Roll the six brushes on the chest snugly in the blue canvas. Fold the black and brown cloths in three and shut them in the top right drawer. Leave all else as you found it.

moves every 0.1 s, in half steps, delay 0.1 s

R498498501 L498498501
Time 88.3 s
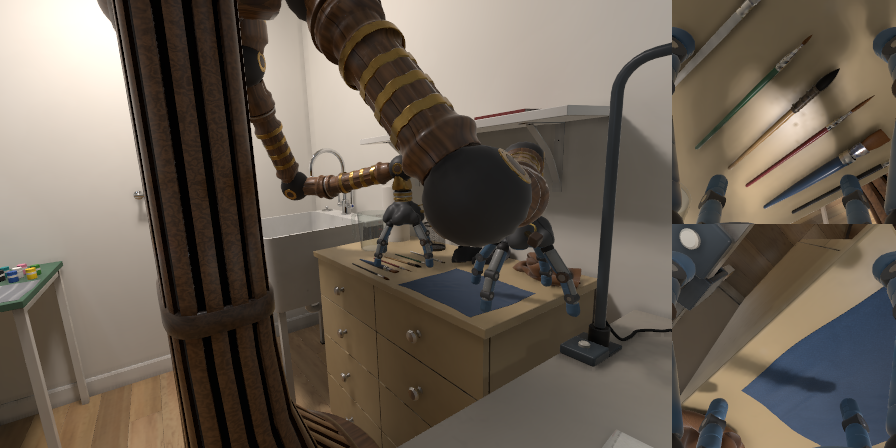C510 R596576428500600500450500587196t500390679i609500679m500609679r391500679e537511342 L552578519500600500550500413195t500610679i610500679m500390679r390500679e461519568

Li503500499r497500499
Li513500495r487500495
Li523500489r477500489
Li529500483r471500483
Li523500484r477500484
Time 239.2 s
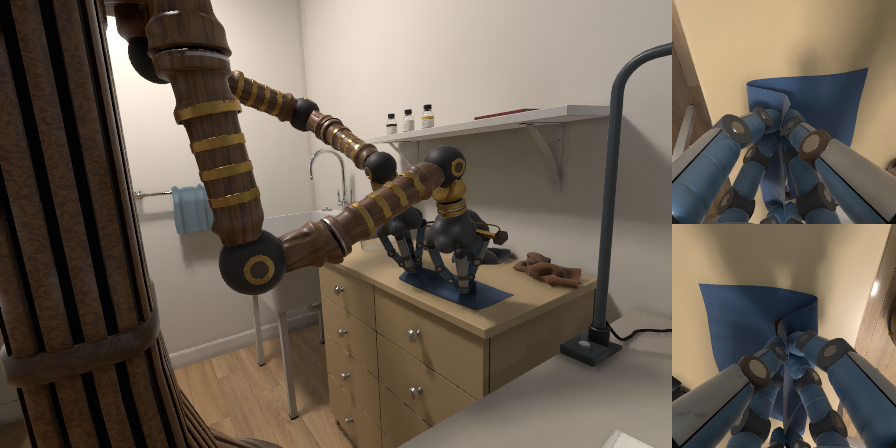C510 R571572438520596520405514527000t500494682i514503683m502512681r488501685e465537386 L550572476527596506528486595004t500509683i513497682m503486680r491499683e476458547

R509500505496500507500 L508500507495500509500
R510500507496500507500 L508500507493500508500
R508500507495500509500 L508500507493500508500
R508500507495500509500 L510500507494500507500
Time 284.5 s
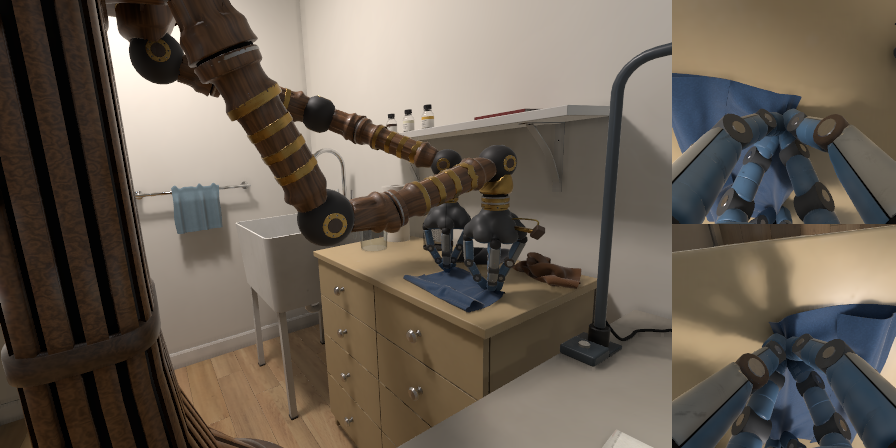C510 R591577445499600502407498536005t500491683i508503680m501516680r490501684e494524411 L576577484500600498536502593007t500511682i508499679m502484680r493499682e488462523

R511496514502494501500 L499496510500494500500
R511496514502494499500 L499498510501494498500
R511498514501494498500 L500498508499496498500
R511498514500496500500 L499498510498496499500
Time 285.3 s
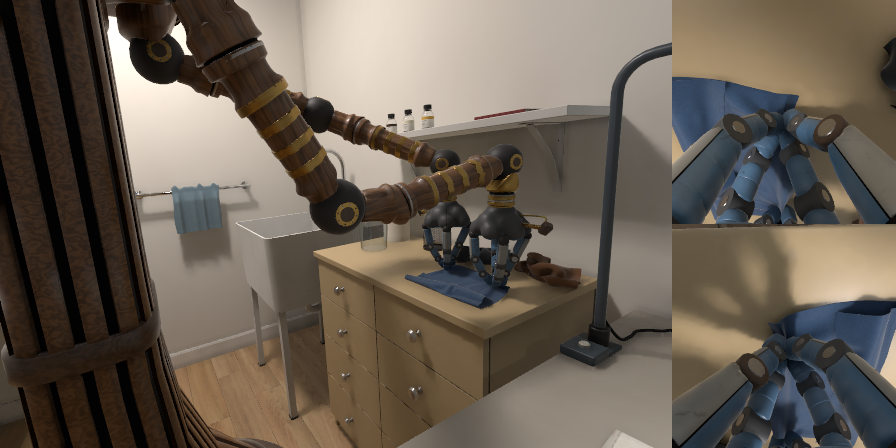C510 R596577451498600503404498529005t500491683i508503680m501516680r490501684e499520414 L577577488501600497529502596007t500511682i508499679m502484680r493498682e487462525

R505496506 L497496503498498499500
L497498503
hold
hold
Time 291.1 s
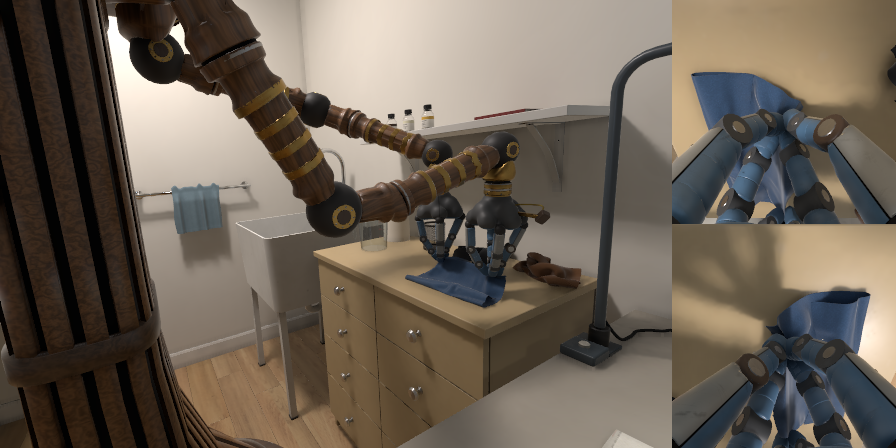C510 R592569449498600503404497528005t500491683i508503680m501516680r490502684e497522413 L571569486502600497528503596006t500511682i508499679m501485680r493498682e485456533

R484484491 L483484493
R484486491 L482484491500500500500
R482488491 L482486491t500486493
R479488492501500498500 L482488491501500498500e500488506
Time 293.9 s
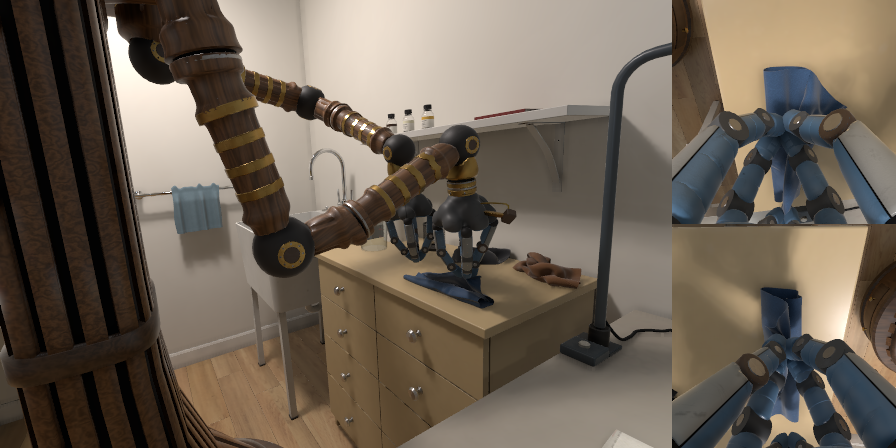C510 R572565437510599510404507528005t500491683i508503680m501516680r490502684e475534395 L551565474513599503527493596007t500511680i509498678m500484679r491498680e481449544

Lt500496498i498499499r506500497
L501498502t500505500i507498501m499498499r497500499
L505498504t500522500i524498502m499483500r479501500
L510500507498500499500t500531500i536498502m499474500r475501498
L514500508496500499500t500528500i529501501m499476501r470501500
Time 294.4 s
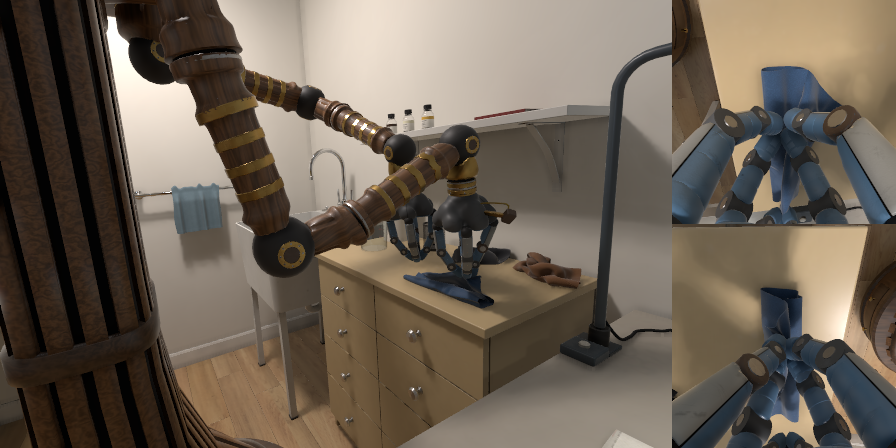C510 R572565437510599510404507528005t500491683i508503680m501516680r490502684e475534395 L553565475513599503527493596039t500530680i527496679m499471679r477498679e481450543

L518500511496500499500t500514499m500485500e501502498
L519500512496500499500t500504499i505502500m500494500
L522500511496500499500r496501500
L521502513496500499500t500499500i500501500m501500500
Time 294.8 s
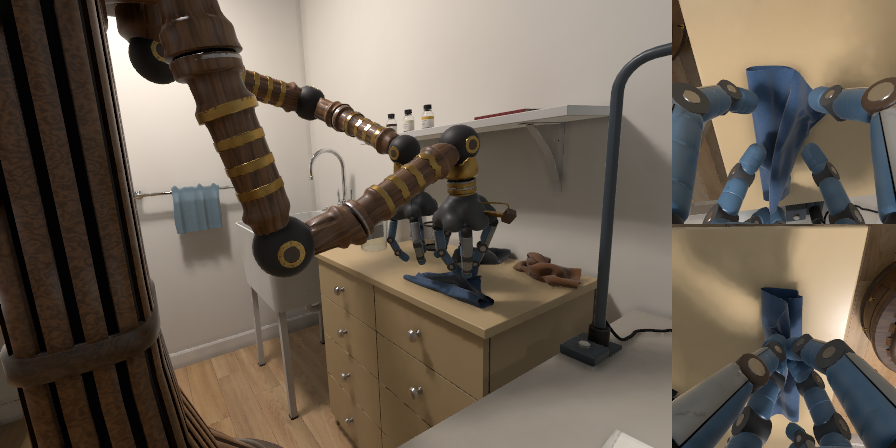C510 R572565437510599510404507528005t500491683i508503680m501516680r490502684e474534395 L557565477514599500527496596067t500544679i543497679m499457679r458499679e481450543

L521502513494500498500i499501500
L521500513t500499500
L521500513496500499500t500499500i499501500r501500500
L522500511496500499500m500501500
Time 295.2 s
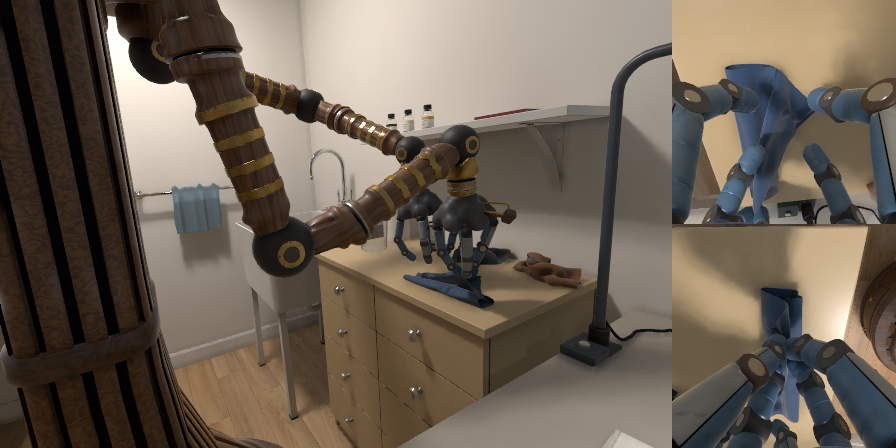C510 R572565437510599510404507528005t500491683i508503680m501516680r490502684e474534395 L563566480514599497527499596066t500543679i543499679m499457679r457500679e480452543

L521500513496500499500t500499500i499501500e502506494
L522500511496500501500e502504492
L519500512496500499500
L516500509496500499500
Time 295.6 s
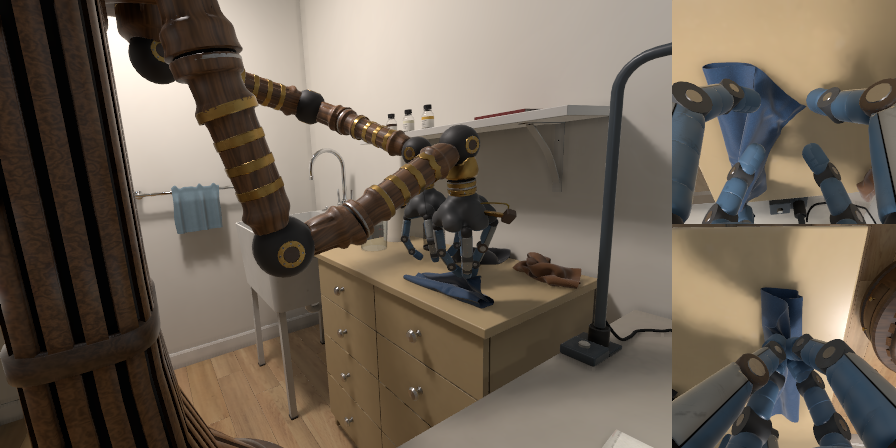C510 R572565437510599510404507528005t500491683i508503680m501516680r490502684e474534395 L568567483514599494527502596064t500542679i542499679m499458679r458500679e481453542

L510500507
L507500504498500499500
hold
L499498502
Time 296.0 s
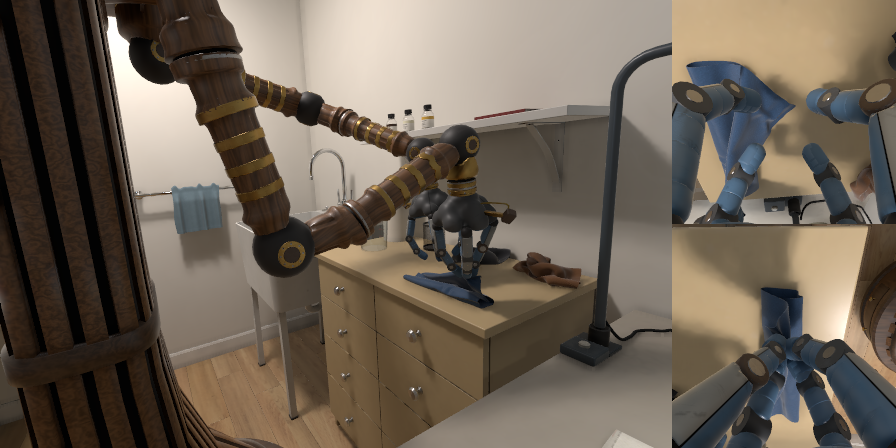C510 R572565437510599510404507528005t500491683i508503680m501516680r490502684e474534395 L570567484514599492528504596064t500542679i542500679m499458679r458500679e481455542

hold
hold
L499500498t500497500i496500500m501503500r502500500
L499504496501500502500t500495500i495500500m501505500r505500500
L500506494t500498500i499501500m500501500r501500500
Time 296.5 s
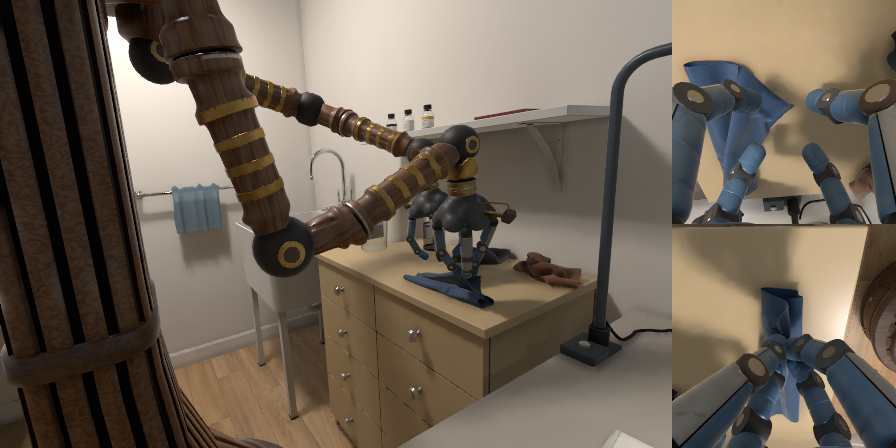C510 R572565437510599510404507528005t500491683i508503680m501516680r490502684e474534395 L570568483513599492528504596058t500538679i538500679m500461679r461500679e481455541

L500508492503500505500t500496499i494501498m500506498r505500499
L501512490505500506500t500499500i499500500m500502500r502500500
L499514489505500506500t500497499i495500499m500504499r504500499
L499516489503500505500t500495498i492500497m500507497r507500497
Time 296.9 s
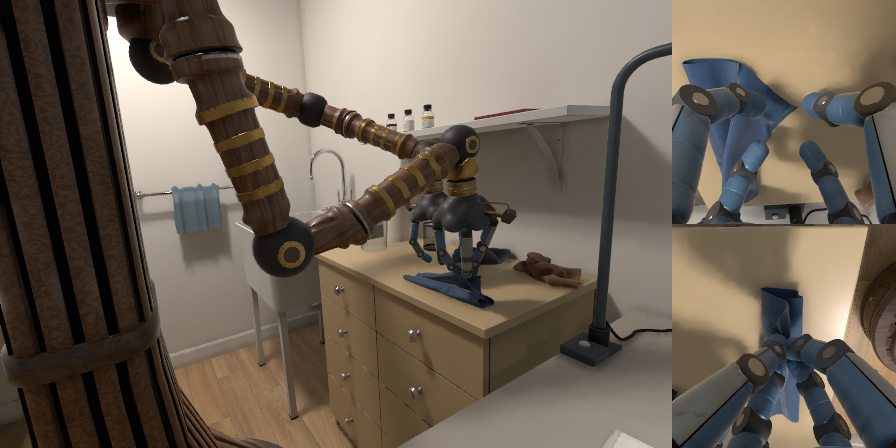C510 R572565437510599510404507528005t500491683i508503680m501516680r490502684e474534395 L571570482509599495527502596053t500537678i536500679m500464678r463500678e484457536

L499516489502502507500t500500501i501500500m500499500r500500501
L500516494504500507500t500502501
L500516492505500506500m500496502
L498516493503500503500
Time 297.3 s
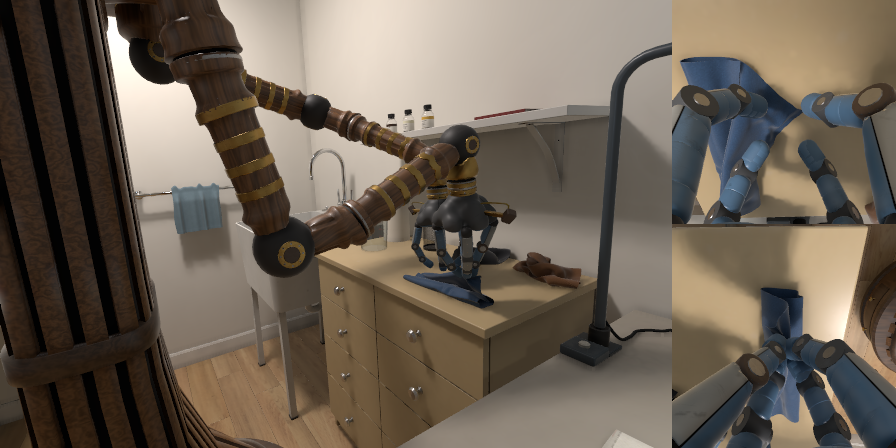C510 R572565437510599510404507528005t500491683i508503680m501516680r490502684e474534395 L571574480504600497528502596053t500537679i536500678m500464678r464500679e486460529

L498516493503500503500
L497516495503500503500e511508468
L497516495503500503500
L499514498
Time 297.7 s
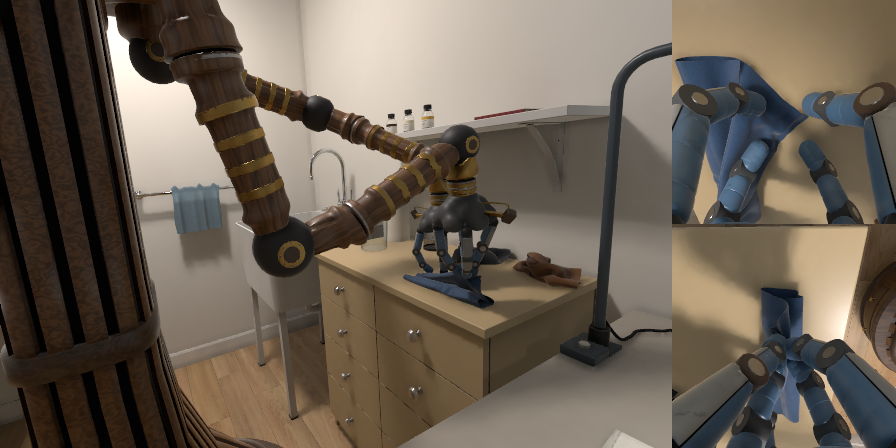C510 R572565437510599510404507528005t500491683i508503680m501516680r490502684e474534395 L571579478501600499528500596054t500537679i537500679m500463679r464500679e488461524

L497512495501500502500
L499508498
L498506499
hold
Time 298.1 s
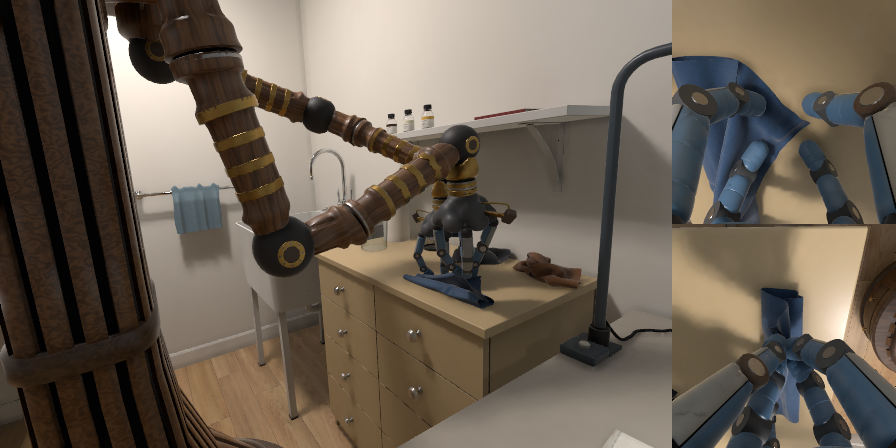C510 R572565437510599510404507528005t500491683i508503680m501516680r490502684e474534395 L571581478499600500528500596054t500537679i537500679m500463679r464500679e489463521

hold
Lr501500500
Lt500495500i496500500m500504500r506500500
hold
Lt500495500i496500500m500505500r506500500
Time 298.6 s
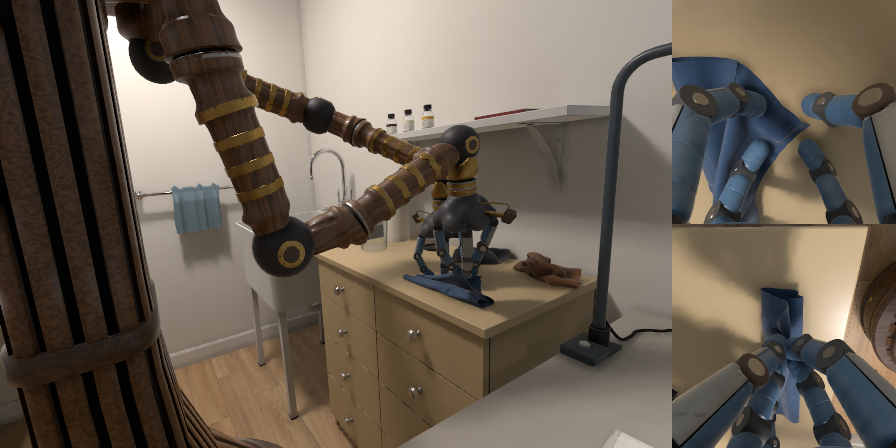C510 R572565437510599510404507528005t500491683i508503680m501516680r490502684e474534395 L571581478500600500528500596047t500533679i534500679m500466679r469500679e489463521

Lt500495500i496500500m500505500r506500499
Lt500495500i496500500m500505500r506500499
Lt500495500i495500500m500505500r505500500
Lt500495500i495500500m500505500r504500500
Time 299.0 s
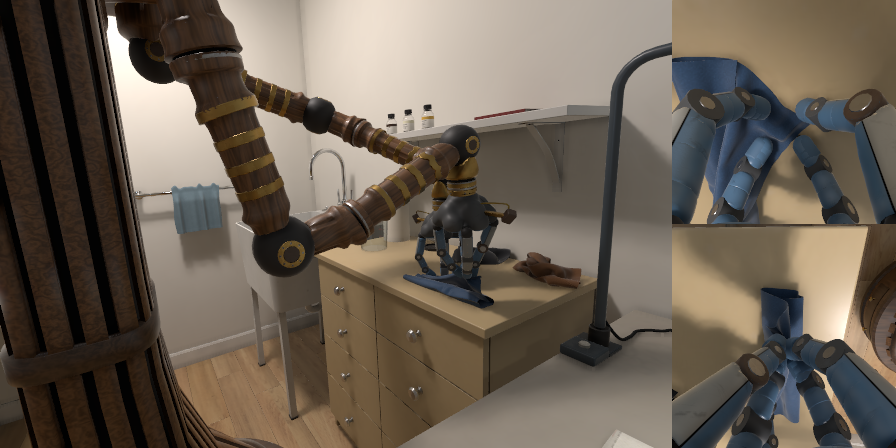C510 R572565437510599510404507528005t500491683i508503680m501516680r490502684e474534395 L571581478500600500528500596036t500527679i530500679m500471679r474500679e489463521

Lt500495500i495500500m500505500r504500500
Lt500495500i495500500m500505500r505500500
L496498501t500495500i495500500m500505500r505500500
Lt500495500i495500500m500505500r505500500
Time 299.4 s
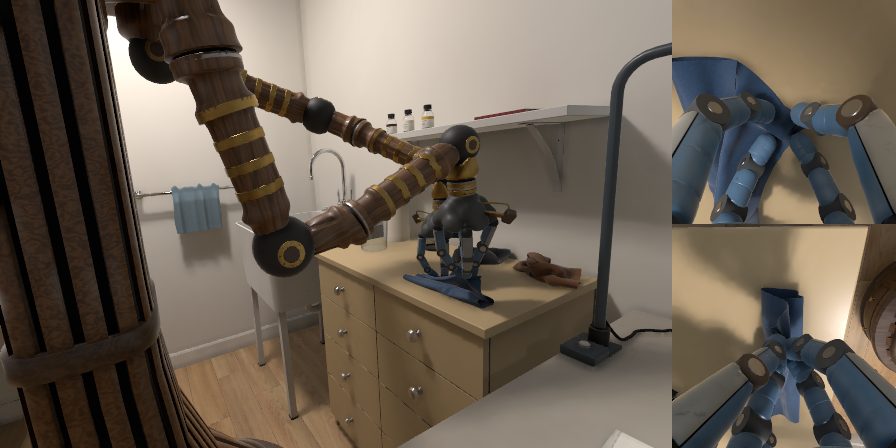C510 R572565437510599510404507528005t500491683i508503680m501516680r490502684e474534395 L571581478500600500528500596025t500521679i524500679m500476679r479500679e489463521

Lt500495500i495500500m500506500r505500500
Lt500495500i495500500m500506500r505500500
Lt500495500i495500500m500506500r506500500
L498500501t500495500i494500500m500507499r506500500
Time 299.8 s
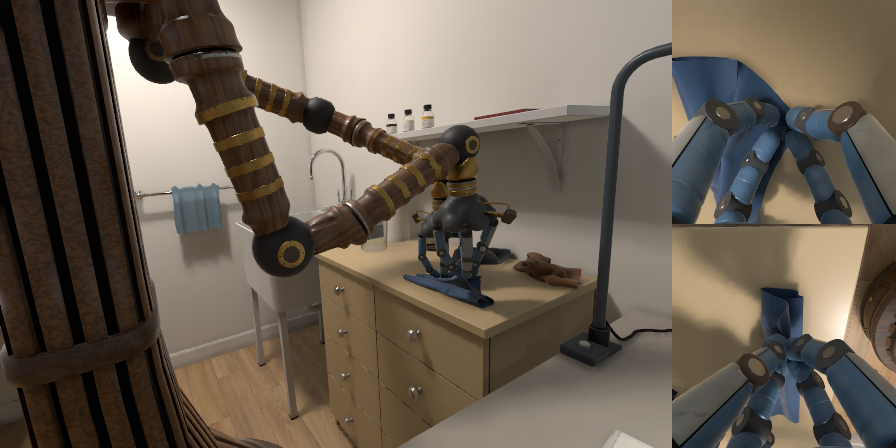C510 R572565437510599510404507528005t500491683i508503680m501516680r490502684e474534395 L571581478500600500528500596014t500515679i518500679m500481680r485500679e488463521

Lt500495500i494500500m500507499r506500500
Lt500494500i494500500m500508499r506500500
Lt500494500i494500500m501502499r507501500
Lt500493499i493500499r509501500
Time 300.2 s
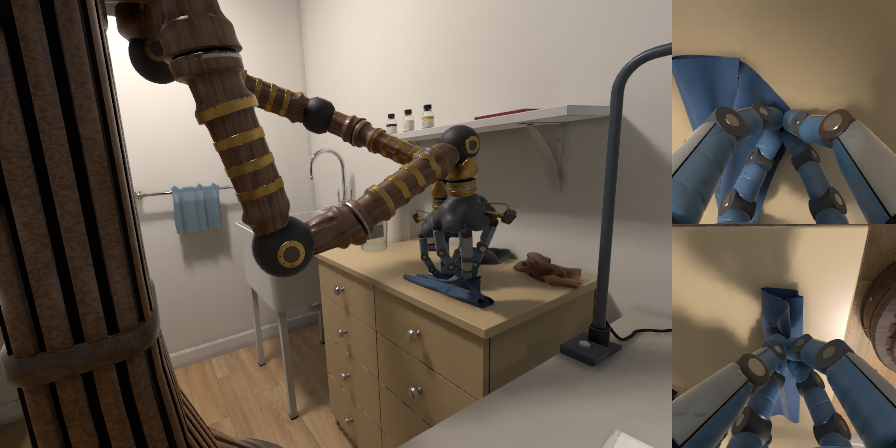C510 R572565437510599510404507528005t500491683i508503679m501516680r490502684e474534395 L571581477500600500528501596005t500510681i513499681m500485680r490499681e489463521

Lt500492500i491501500r509501499
Li490501500
Lt500491497i489501498m499503498
Lt500487494i487501492m499511495r514503494
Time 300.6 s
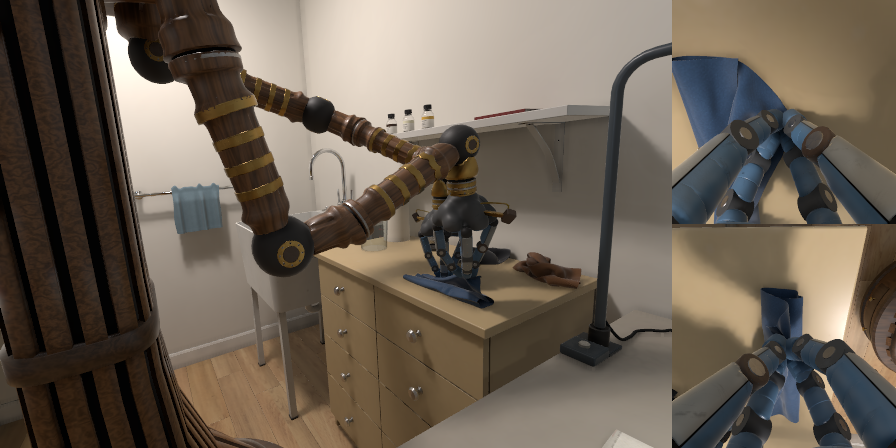C510 R572565437510599510404507528005t500491683i508503679m501516680r490501684e474534395 L571580478500600500528500596006t500509683i509498683m501484680r491497683e489463521

Lt500482491i480502487m499518491r522503489
Lt500479488i476502483m499522487r527503485
Lt500479489i476502485m499521488
hold
hold
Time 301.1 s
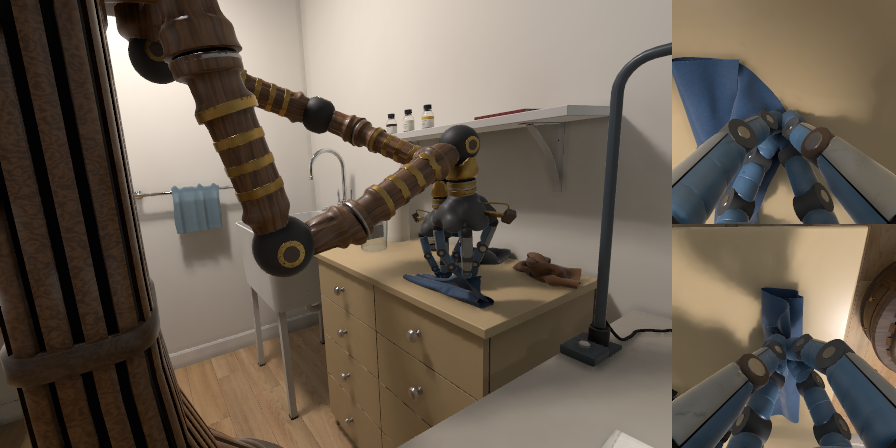C510 R572565437510599510404507528005t500491683i508503679m501516680r490501684e474534395 L571581478500600500528500596003t500508683i509498682m502486679r493497682e489463521

hold
L494504498
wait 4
L494504498
hold
hold
L494504498
hold
hold
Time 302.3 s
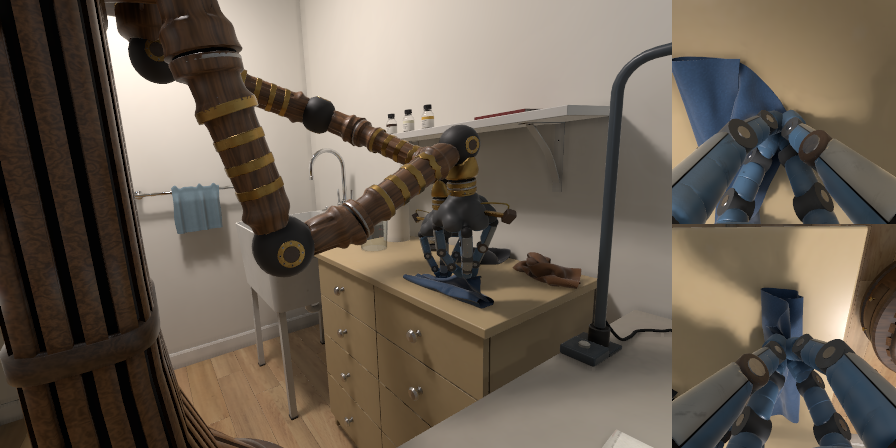C510 R572565437510599510404507528005t500491683i508503679m501516680r490501684e474534395 L571581478500600500528500596003t500508683i509498682m502486679r493497682e489463521

L492504498
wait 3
L494500500
L493496502
L495492503498500499500
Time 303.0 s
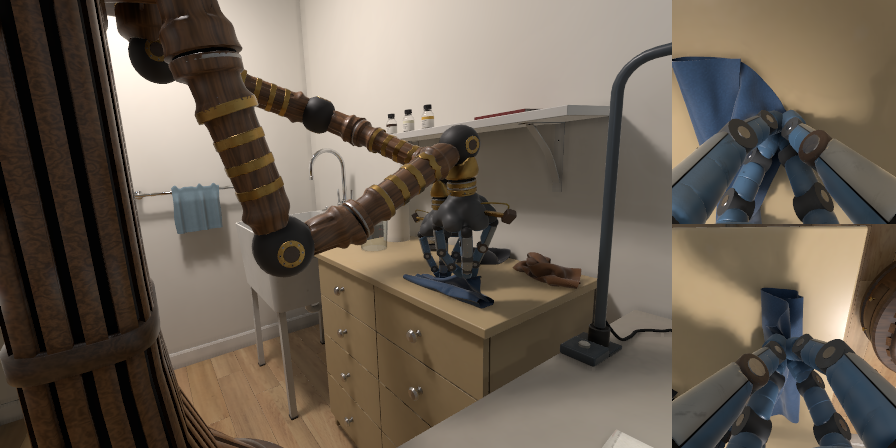C510 R572565437510599510404507528005t500491683i508503679m501516680r490501684e474534395 L570580478500600500528500596003t500508683i510498682m502486679r493497682e488463522

L494488505
L492484506498500499500
L490482505
L492480506497500497500
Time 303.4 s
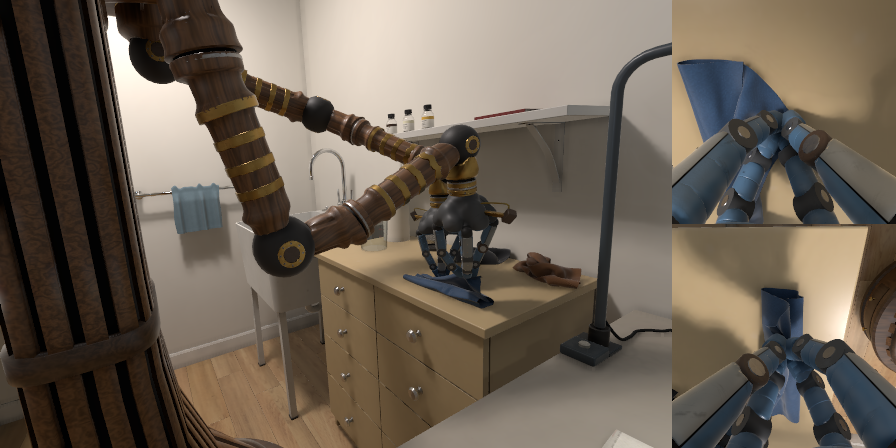C510 R572565437510599510404507528005t500491683i508503679m501516680r490502684e474534395 L570578478500600499528501596003t500508683i510498682m502486679r493497682e487461526

L490480505
L488482507496500499500t500494497i496502497m498502500r504503499
L488482505t500497496r501503497e495490515
L486482504496500499500t500497496e494486519
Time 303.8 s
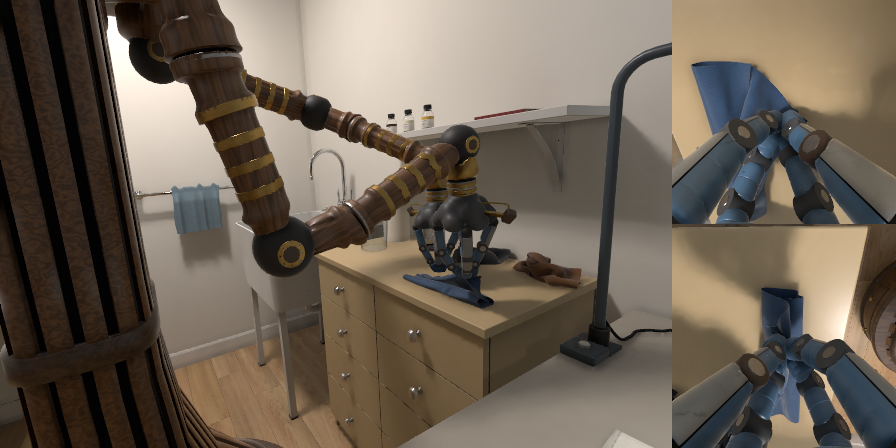C510 R572565437510599510404507528005t500491683i508503679m501516680r490502684e474534395 L568574480502600497528503596006t500510683i511498682m501484681r491497683e485459531

L482480503t500495495i493502495m499505497r505503494e492490521
L480482503498500499500t500494496i493501496m499506497
L479484500496500499500t500493496i491501496m499507497r508502496
L479484500i491501495m499507496r508502495
